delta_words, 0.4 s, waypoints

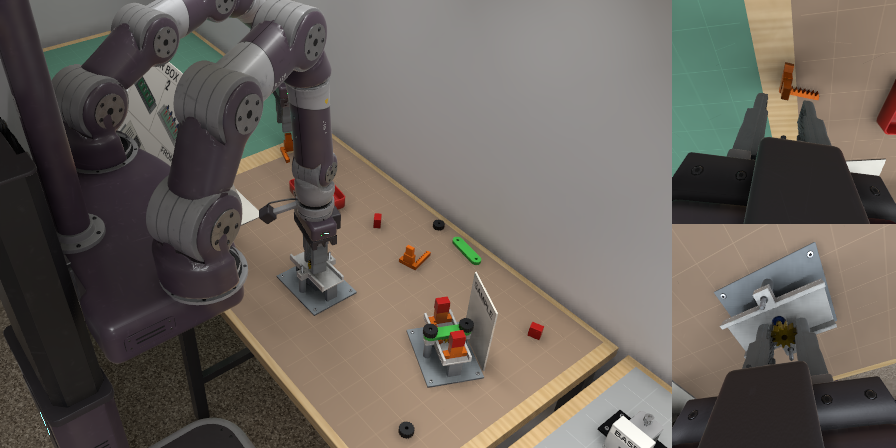R -29 929 985, 0 100 -1, 40 0 -92, 26. L -112 918 1467, -1 100 0, 35 0 -94, 34. Base. Camera 1001, 1 65 76, 100 -1 0

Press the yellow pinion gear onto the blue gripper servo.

R down 4 away 7 tipaway 0 close 26 L right 0 B500500500
